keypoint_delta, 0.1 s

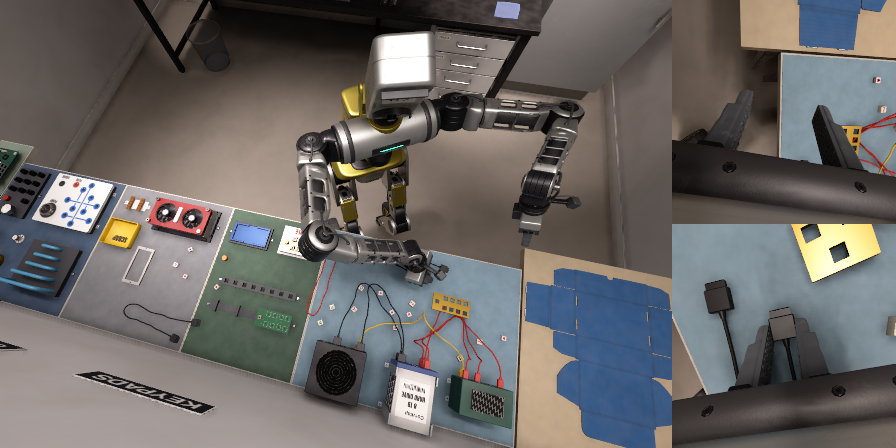R 256 1069 193, 40 90 -18, -42 0 -91, 23. L 516 879 284, 29 91 -31, -42 -17 -89, 59. Base. Camera 1935, -5 94 34, 100 5 0

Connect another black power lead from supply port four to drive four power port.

R496488499490499479509500520 L500500500500500500500500500 B500500500
